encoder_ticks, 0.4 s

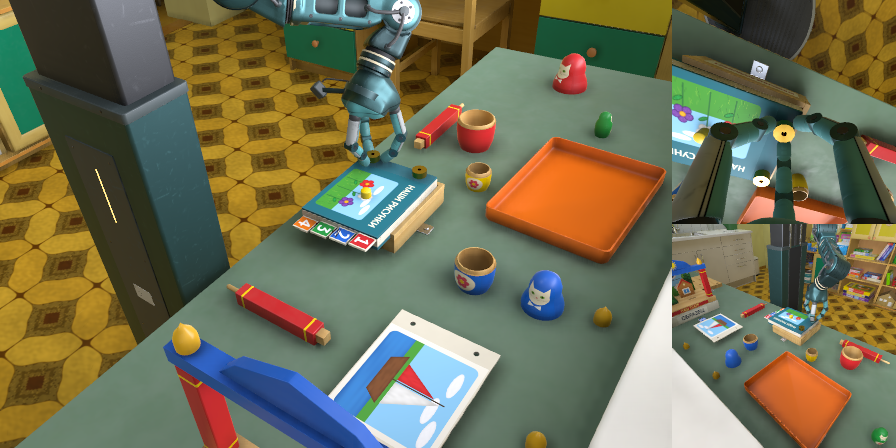R joints 48 4 73 -26 -109 -41, 217 -220 74, 0 0 -100, 99 -14 0, 26, tips 0 -20 152, 19 11 152, -19 11 152. Torso joints 837. Base. Camera -545 -761 670, 60 50 -63, 60 -80 -7
2593,2099,2882,1754,808,1576,26,0,-20,152,19,11,152,-19,11,152,837,0,0,2048

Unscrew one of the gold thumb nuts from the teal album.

2538,2026,2968,1623,983,1268,6,0,-8,147,4,3,145,-4,3,146,837,0,0,2048
